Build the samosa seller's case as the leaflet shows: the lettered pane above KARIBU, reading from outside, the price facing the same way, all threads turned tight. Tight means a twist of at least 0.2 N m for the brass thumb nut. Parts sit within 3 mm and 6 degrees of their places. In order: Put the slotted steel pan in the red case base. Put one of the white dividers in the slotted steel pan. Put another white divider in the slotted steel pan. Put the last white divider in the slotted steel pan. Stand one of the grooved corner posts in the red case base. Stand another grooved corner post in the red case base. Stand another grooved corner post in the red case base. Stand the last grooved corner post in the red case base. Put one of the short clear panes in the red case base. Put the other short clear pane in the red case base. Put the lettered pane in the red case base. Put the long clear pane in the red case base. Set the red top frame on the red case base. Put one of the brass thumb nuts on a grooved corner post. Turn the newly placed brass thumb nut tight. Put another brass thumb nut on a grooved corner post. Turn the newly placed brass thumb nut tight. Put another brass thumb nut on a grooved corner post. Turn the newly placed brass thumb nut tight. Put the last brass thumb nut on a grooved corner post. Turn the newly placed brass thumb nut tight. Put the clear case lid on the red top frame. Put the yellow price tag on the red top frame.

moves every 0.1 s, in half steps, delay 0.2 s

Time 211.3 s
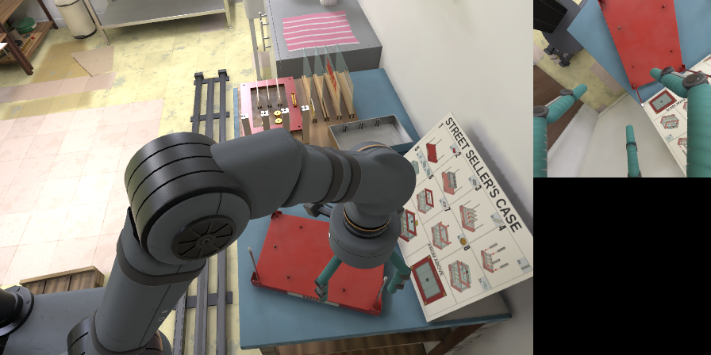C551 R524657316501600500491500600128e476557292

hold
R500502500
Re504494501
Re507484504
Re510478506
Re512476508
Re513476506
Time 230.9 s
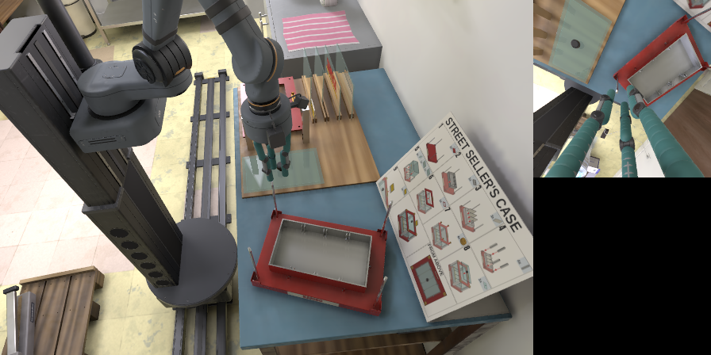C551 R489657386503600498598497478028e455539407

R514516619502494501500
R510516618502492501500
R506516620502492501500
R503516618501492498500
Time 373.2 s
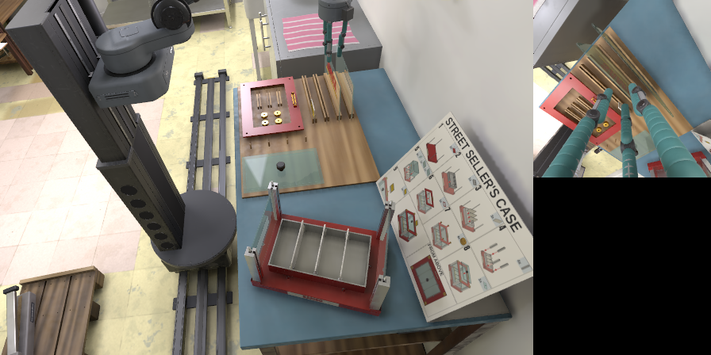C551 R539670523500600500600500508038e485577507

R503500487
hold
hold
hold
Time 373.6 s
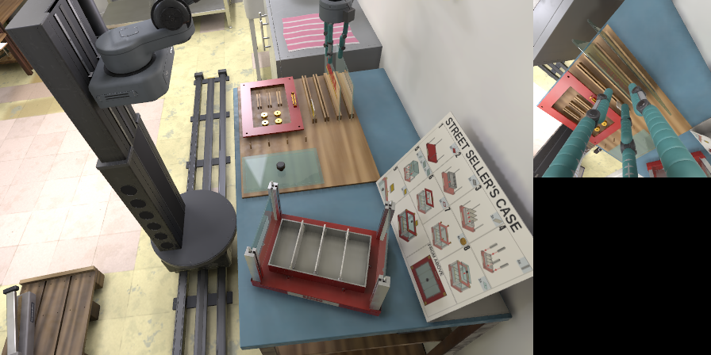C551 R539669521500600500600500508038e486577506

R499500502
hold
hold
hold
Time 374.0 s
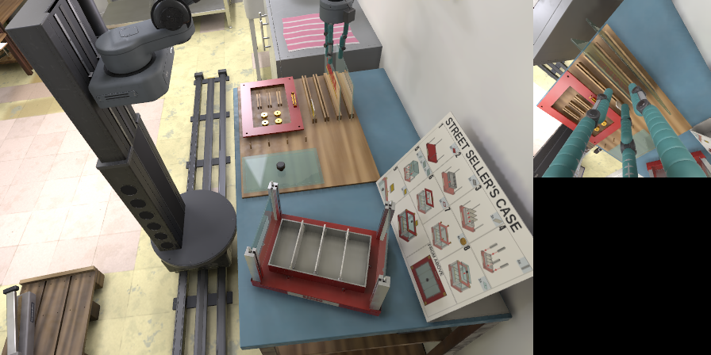C551 R539669521500600500600500508038e485577506

R499520502
R496538502
R499544502
R502538501
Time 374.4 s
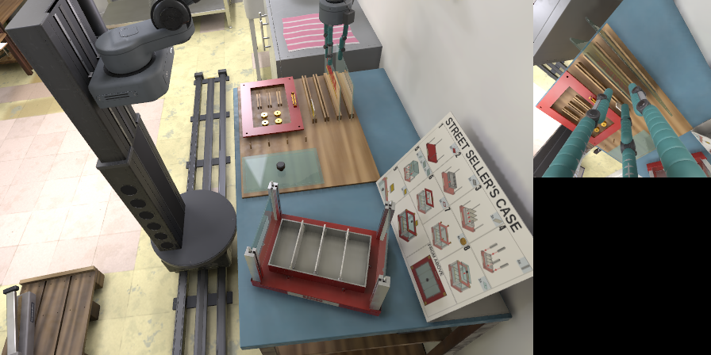C551 R539672521500600500600500508038e486577506

R503536500
R504530501
R502518501
hold
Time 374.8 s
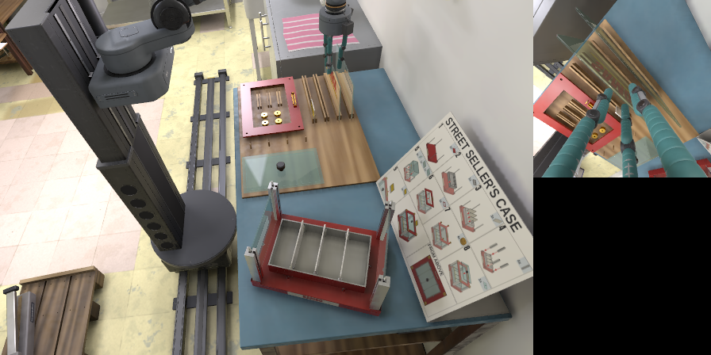C551 R539681521500600500600500508038e487582507

R500500500
R500500500500500500462
hold
hold
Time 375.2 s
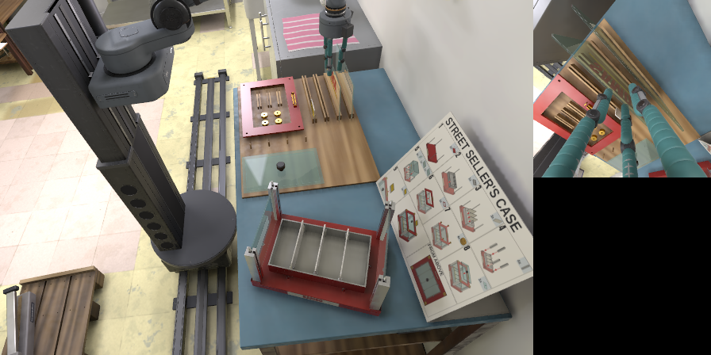C551 R539682521500600500600500508038e488584507

hold
hold
hold
hold
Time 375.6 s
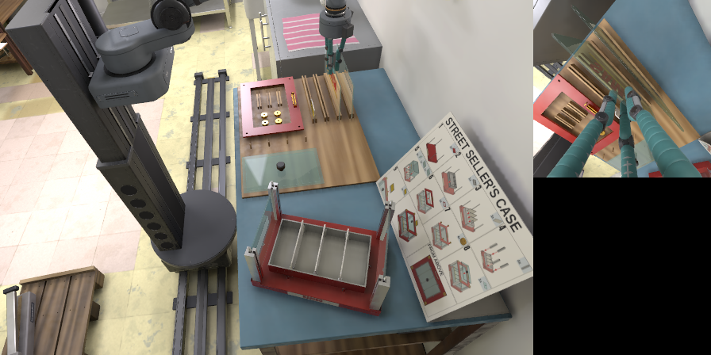C551 R539682521500600500600500508011e488584507

hold
hold
hold
hold
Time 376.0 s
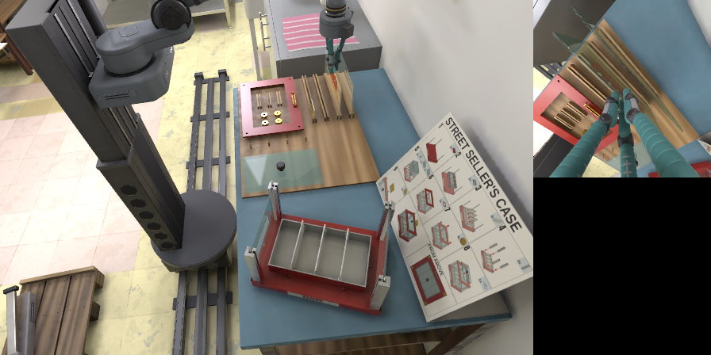C551 R540682521500600500600500508009e488584507

R500500500
hold
hold
R500476500
R500454497
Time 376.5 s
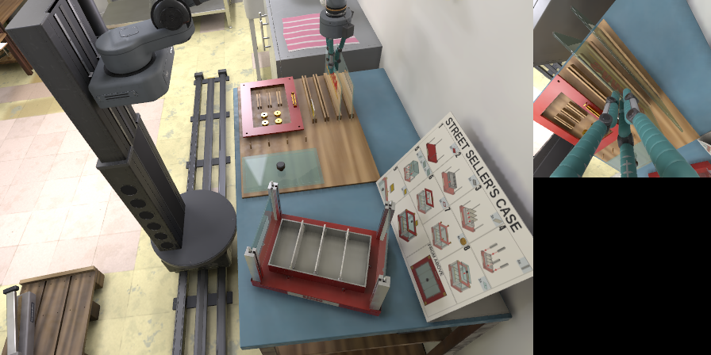C551 R540682521500600500600500508009e488584507

R499448489500498500500
R492456475500496500500
R488466450500490500500
R483472425500482500500
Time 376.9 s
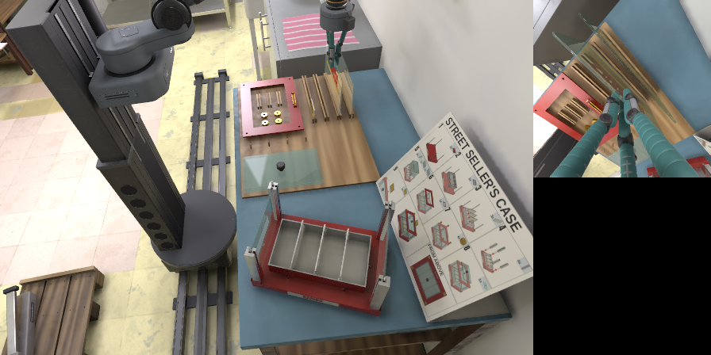C551 R540675520500600500600500509009e487580506

R477470404500478500500
R472466394502476501500
R471466389499474502500
R473466390499474502500
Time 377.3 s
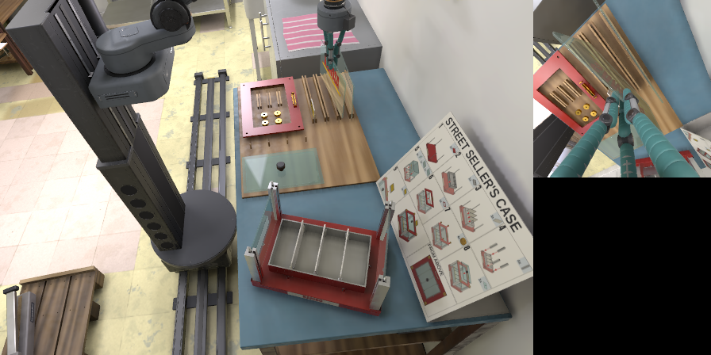C551 R536668506501600500598499520009e483568497

R472466392499474502500
R473466390499474502500
R471466389499474502500
R473466390499474502500
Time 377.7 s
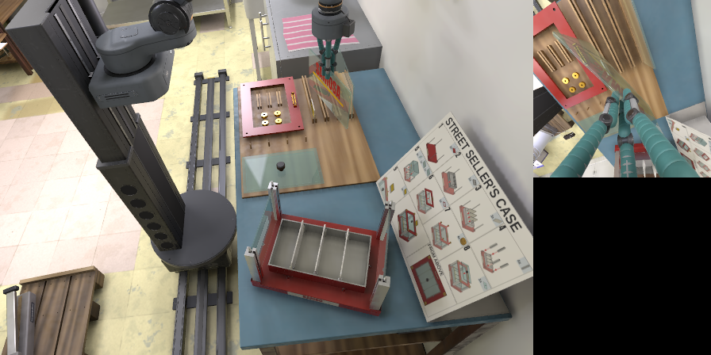C551 R530661482501600500592499539009e478558482

R472466392502476501500
R472468392502476501500
R473466390500474500500
R473466390497474500500
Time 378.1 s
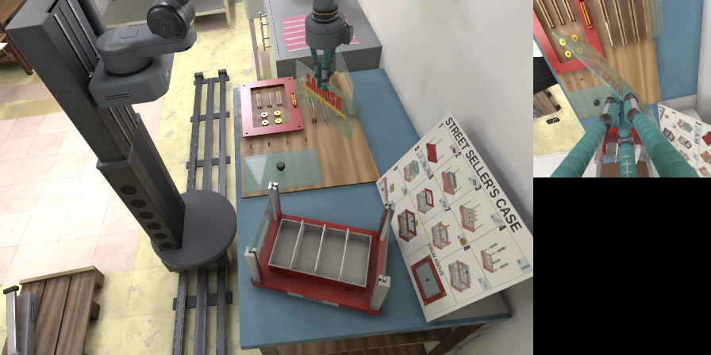C551 R524654458500600500583500556009e473551467

R473466390499474502500
R473466390500474500500
R473468390500474500500
R473468390498474499500
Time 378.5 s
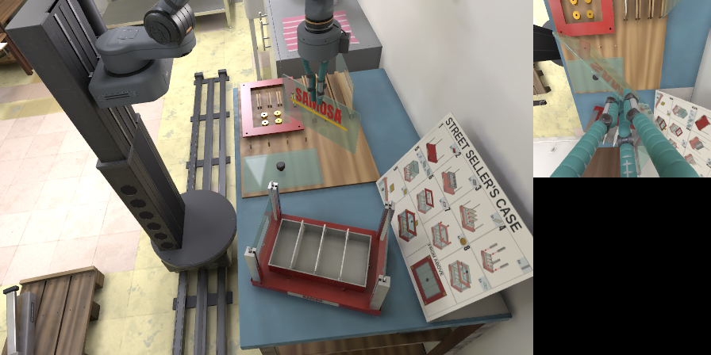C551 R517646432500600500568500573009e466548449

R473466390498474499500
R473466390500474500500
R473468390499474502500
R473468390498474499500
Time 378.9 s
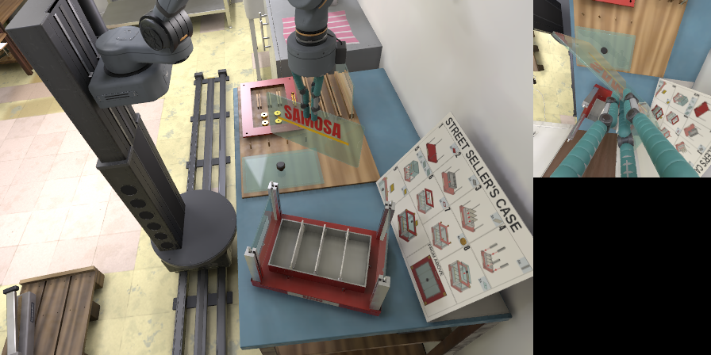C551 R512640411501600500555500583009e463548439

R474468391498474499500
R473470399498476499500
R479476419500480500500
R487482444500486500500
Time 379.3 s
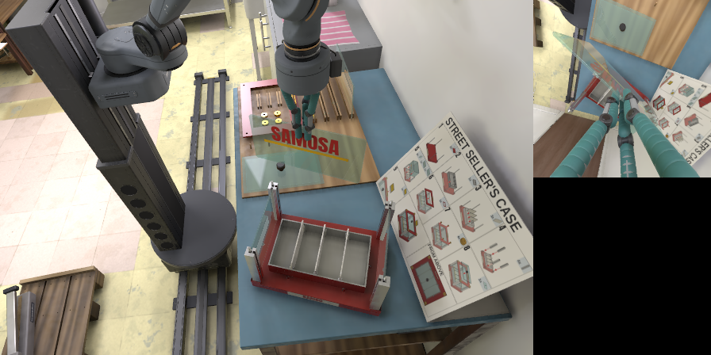C551 R506633387500600500538500593009e459552423

R496490473
R501496493498498499500
hold
hold
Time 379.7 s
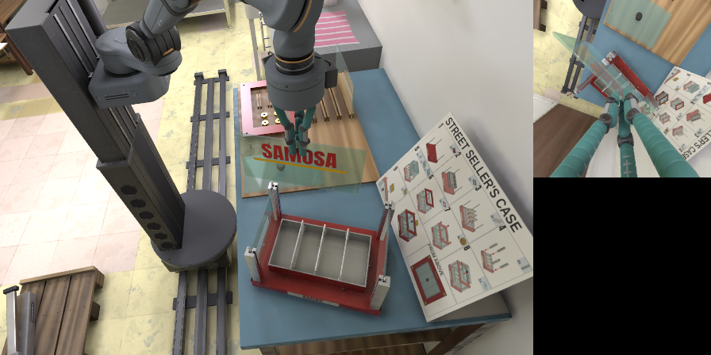C551 R502629374500600500528500596009e458557414

B500499500
R498500499 B500492500
B500479500
B500464500
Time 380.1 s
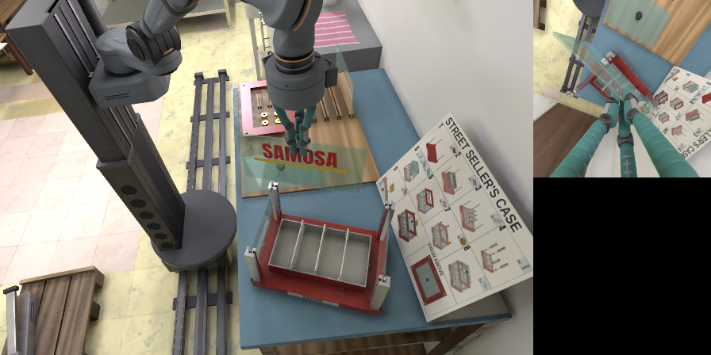C551 R503629374501600499527500596009e458556413

B500452500
B500444500
B500440500
B500442500
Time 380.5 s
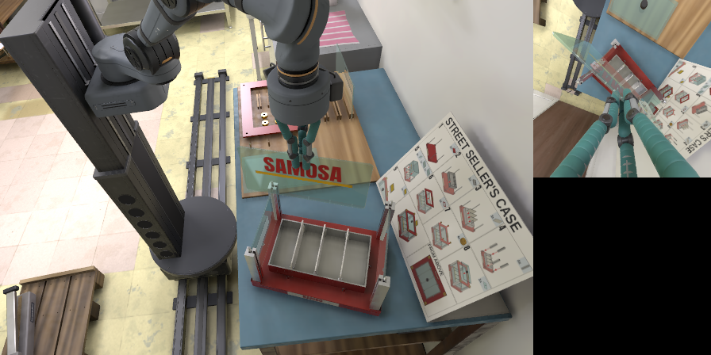C551 R504629361501600499528501596009e459556400

B499447500
B499457500
B500470500
B501485500
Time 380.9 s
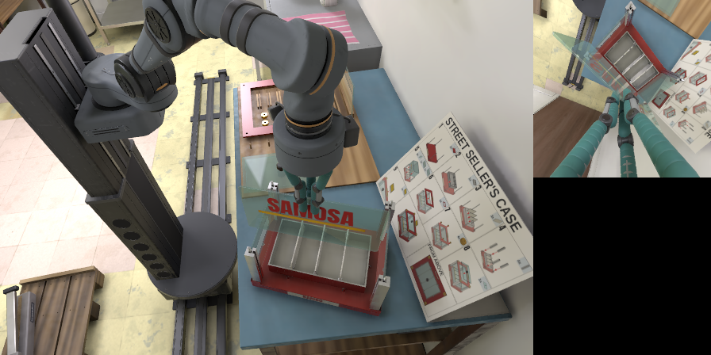C551 R506629333501600500527500596009e462556371

hold
R501496508
hold
hold
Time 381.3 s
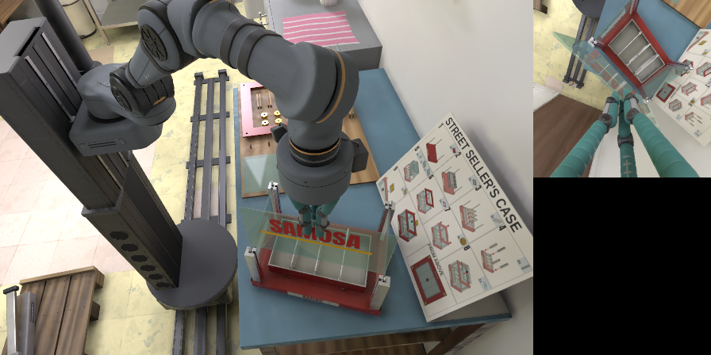C551 R507629327501600500528500596009e462556367

hold
hold
hold
hold
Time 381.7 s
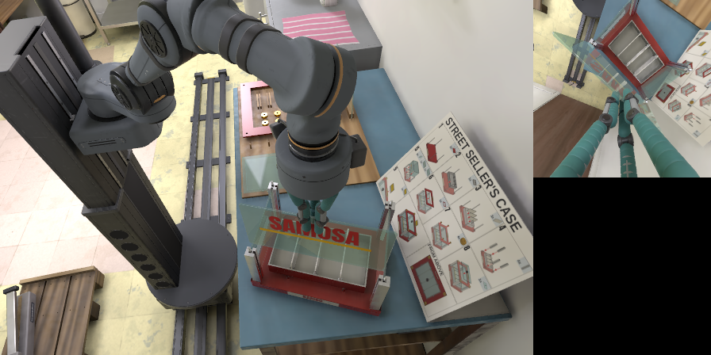C551 R507629328501600500528500596009e462556367

hold
R500502500
R500516500
R500528500
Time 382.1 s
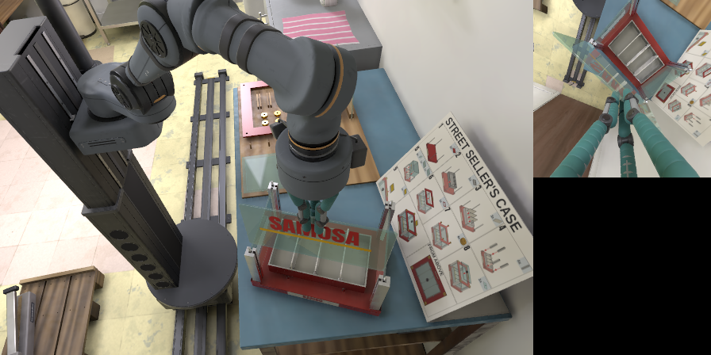C551 R507629328501600499528500596009e462556367

R500532500
R502528501
R502516501
hold
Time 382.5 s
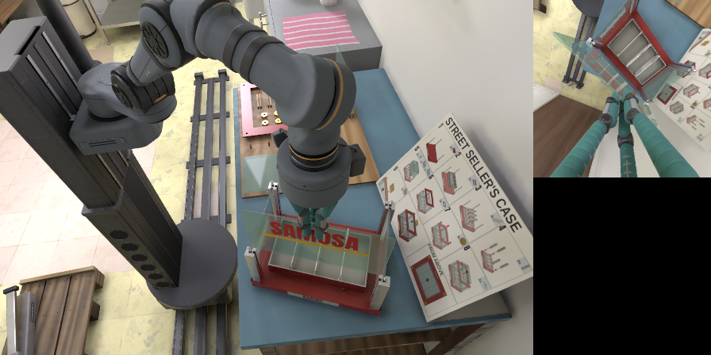C551 R507634327501600499528500596009e463557367

hold
R497498500
hold
hold
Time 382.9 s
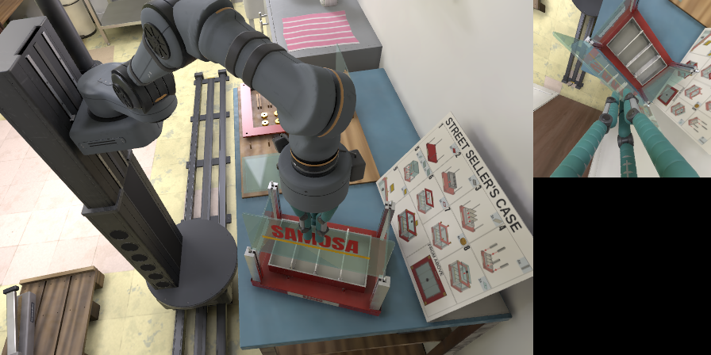C551 R507637328501600499527500596009e463557367

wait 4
R499498502
hold
hold
hold
R498506499500500497500
